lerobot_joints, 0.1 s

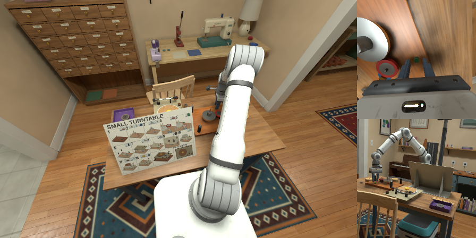R joints 25 49 88 0 43 -100, 608 -257 860, 0 0 -100, 97 -26 0, 32. Torso joints 518. Base. Head -11 51. Camera -2 136 1546, 61 -11 -78, -18 -98 0
{"j1.pos": 25.1, "j2.pos": 48.5, "j3.pos": 88.4, "j4.pos": -0.1, "j5.pos": 43.1, "j6.pos": -100.1, "grip.pos": 29, "t1.pos": 517.7, "forward.pos": 0.0, "left.pos": 0.0, "turn_left.pos": 0.0, "pan.pos": -10.5, "tilt.pos": 51.5}

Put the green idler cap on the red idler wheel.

{"j1.pos": 25.1, "j2.pos": 50.2, "j3.pos": 88.4, "j4.pos": 0.0, "j5.pos": 41.3, "j6.pos": -100.1, "grip.pos": 29, "t1.pos": 517.8, "forward.pos": 0.1, "left.pos": 0.0, "turn_left.pos": 0.0, "pan.pos": -10.5, "tilt.pos": 51.5}
